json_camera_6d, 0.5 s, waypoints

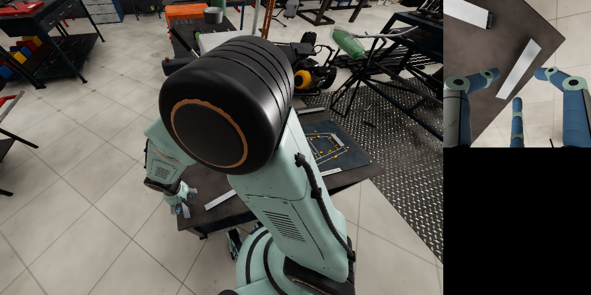R -168 221 627, 0 56 83, -95 27 -18, 60, tips 0 -38 147, 33 19 146, -33 19 147. Base. Camera 1510, 0 -56 -83
{"arm": {"position": [-0.168, 0.221, 0.627], "rotation": [0.319, 0.784, -0.532, -0.948, 0.267, -0.176], "gripper": 0.060, "thumb": [0.000, -0.038, 0.147], "index": [0.033, 0.019, 0.146], "middle": [-0.033, 0.019, 0.147]}, "base": [0.000, 0.000, 0.000]}

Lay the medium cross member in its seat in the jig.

{"arm": {"position": [-0.174, 0.245, 0.669], "rotation": [0.319, 0.784, -0.532, -0.948, 0.266, -0.177], "gripper": 0.060, "thumb": [0.000, -0.038, 0.147], "index": [0.032, 0.019, 0.146], "middle": [-0.033, 0.019, 0.147]}, "base": [0.000, 0.000, 0.000]}
